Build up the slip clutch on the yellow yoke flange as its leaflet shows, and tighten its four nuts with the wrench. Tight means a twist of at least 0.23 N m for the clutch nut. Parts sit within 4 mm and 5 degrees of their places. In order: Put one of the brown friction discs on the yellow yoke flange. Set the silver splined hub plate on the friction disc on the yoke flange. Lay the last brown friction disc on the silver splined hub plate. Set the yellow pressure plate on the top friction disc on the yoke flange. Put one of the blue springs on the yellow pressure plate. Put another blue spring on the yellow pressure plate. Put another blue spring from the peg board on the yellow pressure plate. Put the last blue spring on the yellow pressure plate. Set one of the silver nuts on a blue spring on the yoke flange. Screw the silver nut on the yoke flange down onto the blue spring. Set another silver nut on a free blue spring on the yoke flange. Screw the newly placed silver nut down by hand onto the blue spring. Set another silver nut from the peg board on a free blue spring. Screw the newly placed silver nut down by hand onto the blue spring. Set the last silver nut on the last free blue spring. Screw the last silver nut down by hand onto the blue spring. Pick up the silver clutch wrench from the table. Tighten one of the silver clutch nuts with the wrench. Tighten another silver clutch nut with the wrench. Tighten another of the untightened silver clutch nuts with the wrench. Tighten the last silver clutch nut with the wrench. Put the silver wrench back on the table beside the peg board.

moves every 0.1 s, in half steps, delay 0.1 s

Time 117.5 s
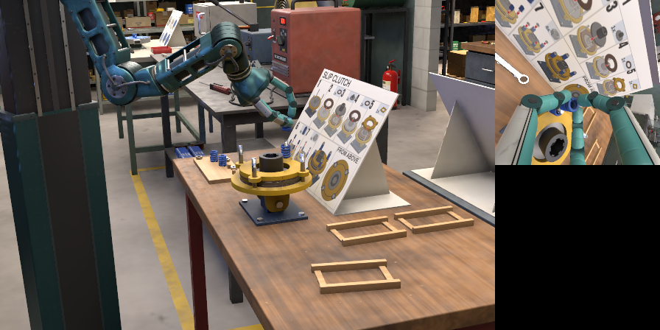C517 R523579611573568507545458421016t500480652i507504647m483510652e430556609

R521476404504540492500
R512488406503540490500
R503514418500540487500
R498538437501536484500
R498542467500524487500
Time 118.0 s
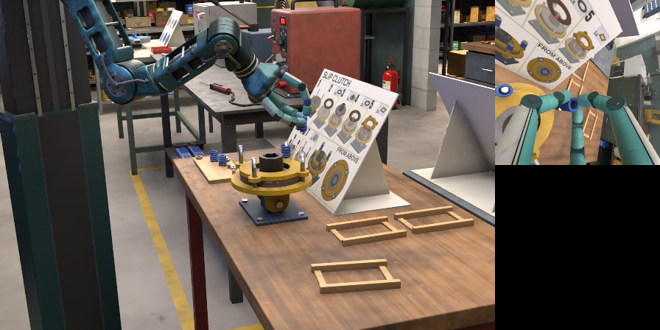C517 R529575585576562481511459409016t500480652i507504647m483510652e430556605

R498536487500514493500
R499522498
hold
R501502502
hold
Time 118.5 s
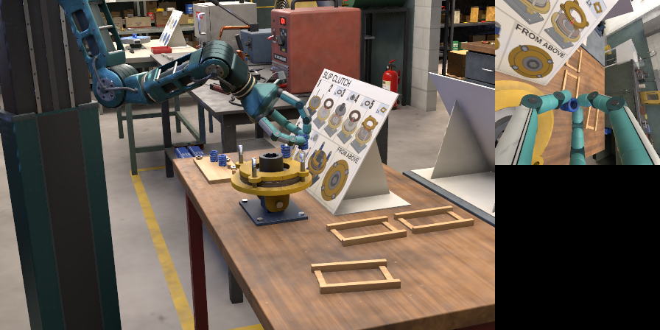C517 R528583580577558472497459409016t500480652i507504647m483510652e425558606

hold
Rm510493495
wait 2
R498506501498500501500
R497512502498500504500m510493495
R497520502m510493495
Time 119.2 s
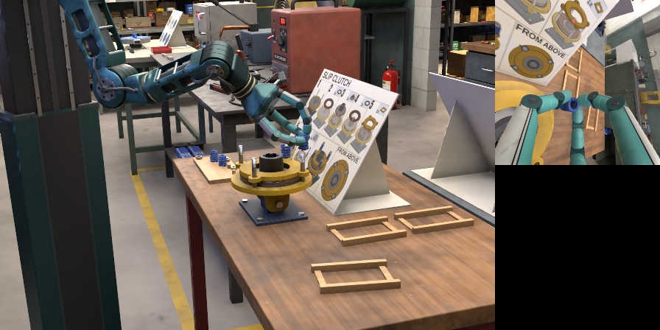C517 R528583580576558472497459409016t500480652i507504647m483510652e425558607

R498528501m510493495
R500536500m510493495
R500538500m510493495
R500532500m510493495
R500522500m510493495
